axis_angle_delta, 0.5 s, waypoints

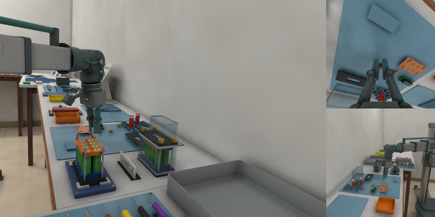R 447 -564 852, 7 -12 -99, 86 52 0, 7. Base. Camera -307 -379 1086, 84 -50 -19, -50 -86 9

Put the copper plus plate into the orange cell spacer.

position: -0.4 0.5 -2.3; rotation: -0.56 -0.32 -0.76 1.3; gripper: 0.5
base: 0.0 0.0 0.0
